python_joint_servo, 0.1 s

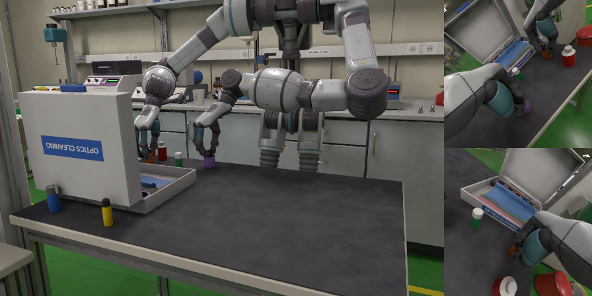R joints -1 59 -11 123 27 -59 41, 501 -376 53, 1 0 -100, 100 -1 1, 23, tips 21 35 153, 30 79 155, 6 77 154. L joints 60 18 -91 119 13 -88 77, 431 -174 62, 0 -1 -100, -94 35 0, 21, tips 22 -35 153, 30 -76 154, 6 -77 154. Torso joints 552. Base. Camera 1510 387 377, -88 -41 -25, -42 91 -3
right.servo_j([-0.017, 1.026, -0.199, 2.152, 0.480, -1.022, 0.720])
right.gripper.move(0.023)
right.move_thumb(0.021, 0.035, 0.153)
right.move_index(0.030, 0.079, 0.155)
right.move_middle(0.006, 0.077, 0.154)
left.servo_j([1.045, 0.322, -1.590, 2.077, 0.226, -1.528, 1.343])
left.gripper.move(0.021)
left.move_thumb(0.022, -0.035, 0.153)
left.move_index(0.030, -0.076, 0.154)
left.move_middle(0.006, -0.077, 0.154)
torso.move(0.552)
base.move(0.000, 0.000, 0.000)

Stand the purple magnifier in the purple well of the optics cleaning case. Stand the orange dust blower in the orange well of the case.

right.servo_j([-0.016, 1.040, -0.187, 2.170, 0.495, -1.038, 0.725])
right.gripper.move(0.008)
right.move_thumb(0.022, 0.045, 0.151)
right.move_index(0.029, 0.073, 0.153)
right.move_middle(0.006, 0.075, 0.153)
left.servo_j([1.053, 0.320, -1.577, 2.094, 0.240, -1.548, 1.338])
left.gripper.move(0.006)
left.move_thumb(0.022, -0.041, 0.151)
left.move_index(0.030, -0.071, 0.153)
left.move_middle(0.006, -0.075, 0.153)
